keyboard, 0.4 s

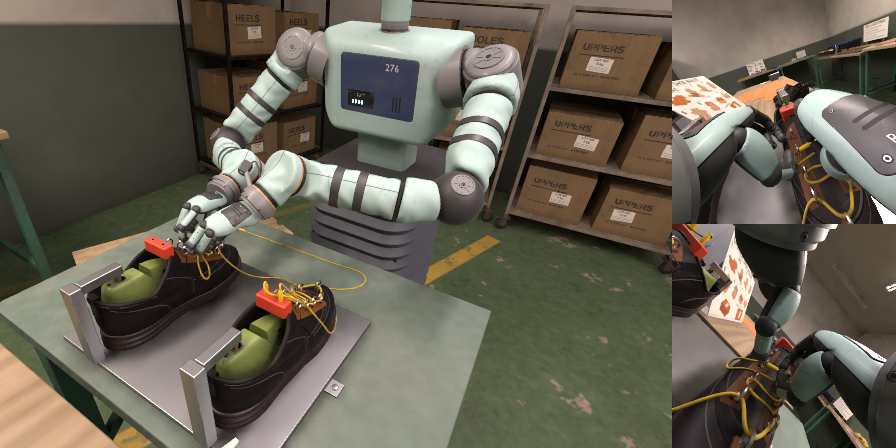R -239 382 552, -29 77 -57, -32 -64 -70, 0, tips 15 32 90, 16 44 91, 6 37 56. L -210 379 535, -55 83 3, 40 23 89, 7, tips 14 -26 90, 15 -54 92, 6 -37 62. Base. Camera 491, 3 50 86, 100 -6 0

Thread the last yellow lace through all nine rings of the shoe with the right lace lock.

R> a17 r11 w9 k5 q7 j7 L> a12 r11 w14 k7 j9 x2
